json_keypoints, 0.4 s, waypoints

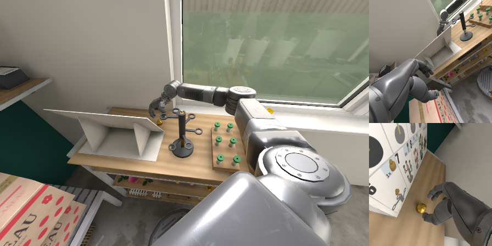R 590 -230 75, 0 0 -100, 78 62 -1, 44, tips 15 18 124, 24 76 126, 6 76 126, -10 40 66, -21 39 59. L 313 300 401, 0 0 -100, -71 71 0, 46, tips 15 -16 124, 24 -77 126, 6 -77 125, -10 -40 66, -22 -39 60. Base. Head -35 47. Camera 58 -46 589, 56 -40 -73, -58 -82 0
{"right": {"points": [590.8, -229.8, 195.0, 565.2, -250.0, 75.2, 615.3, -210.5, 74.8], "thumb": [14.6, 17.5, 124.4], "index": [23.6, 76.4, 125.6], "middle": [6.0, 76.2, 125.7], "ring": [-9.7, 39.9, 65.8], "little": [-21.4, 38.8, 59.2]}, "left": {"points": [313.4, 300.4, 521.2, 289.6, 323.5, 401.2, 336.6, 276.7, 401.2], "thumb": [15.1, -15.8, 124.2], "index": [23.9, -77.3, 125.5], "middle": [6.2, -77.1, 125.1], "ring": [-9.9, -40.2, 66.4], "little": [-21.6, -38.8, 59.6]}, "base": [0.0, 0.0, 0.000], "head": [-0.617, 0.812]}

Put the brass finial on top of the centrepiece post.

{"right": {"points": [589.8, -229.4, 156.6, 566.5, -247.7, 36.8, 611.8, -212.0, 36.4], "thumb": [14.6, 21.5, 124.4], "index": [23.6, 72.0, 125.6], "middle": [6.0, 71.7, 125.7], "little": [-21.2, 38.7, 59.2]}, "left": {"points": [313.4, 300.6, 521.1, 289.8, 323.6, 401.1, 336.6, 276.9, 401.2], "thumb": [15.3, -16.4, 125.0], "middle": [6.2, -77.9, 125.9], "ring": [-10.0, -40.5, 66.0], "little": [-21.4, -38.7, 59.7]}}
